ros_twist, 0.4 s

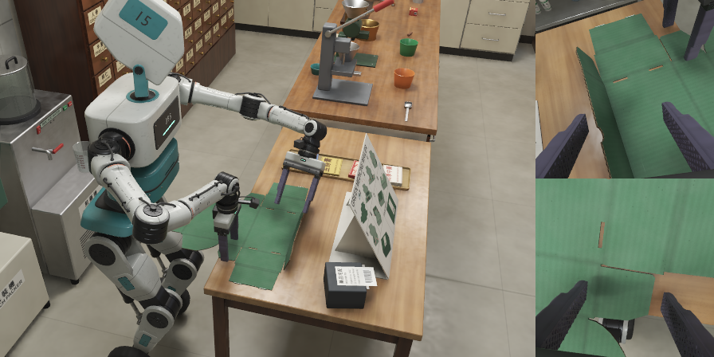R 394 -162 827, 1 5 -100, -3 -100 -5, 90. L 563 -11 918, -15 -60 -79, -97 24 0, 90. Base. Camera 795 -1432 2033, -18 80 -58, 97 23 2

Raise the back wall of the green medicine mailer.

right_twist: {linear: {x: 0.001, y: 0.002, z: -0.005}, angular: {x: 0.00, y: 0.00, z: 0.00}}
right_gripper: {position: 0.090}
left_twist: {linear: {x: -0.027, y: -0.086, z: -0.116}, angular: {x: 0.00, y: 0.00, z: 0.00}}
left_gripper: {position: 0.090}
cmd_vel: {linear: {x: 0.000, y: 0.000}, angular: {z: 0.000}}
